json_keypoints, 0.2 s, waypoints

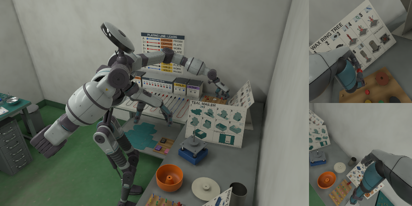R 348 -579 575, 1 0 -100, 100 0 1, 119, tips 21 -14 152, 30 130 154, 6 130 155. L 858 455 117, 0 0 -100, -94 35 0, 3, tips 24 -41 132, 27 -74 134, 9 -56 79. Base. Camera 460 -1360 1127, -11 86 -51, 99 11 -3
{"right": {"points": [347.2, -579.5, 694.5, 278.5, -579.2, 574.1, 417.5, -579.1, 575.0], "thumb": [21.3, -13.6, 151.9], "index": [29.9, 129.6, 153.6], "middle": [5.8, 130.3, 154.5]}, "left": {"points": [857.8, 454.2, 236.6, 847.4, 458.6, 116.6, 869.4, 450.4, 116.6], "thumb": [24.0, -40.9, 132.2], "index": [26.9, -73.5, 134.3], "middle": [8.6, -56.0, 78.5]}, "base": [0.0, 0.0, 0.000]}

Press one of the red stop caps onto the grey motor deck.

{"right": {"points": [347.3, -579.5, 693.9, 278.5, -579.3, 573.5, 417.5, -579.2, 574.3], "thumb": [21.2, -13.5, 151.9], "index": [30.0, 129.5, 153.6], "middle": [5.7, 130.2, 154.5]}, "left": {"points": [855.9, 450.1, 292.6, 846.3, 453.3, 172.6, 864.9, 446.1, 172.6], "thumb": [25.4, -49.2, 129.0], "index": [27.9, -65.6, 130.7], "middle": [8.6, -56.1, 78.4]}}
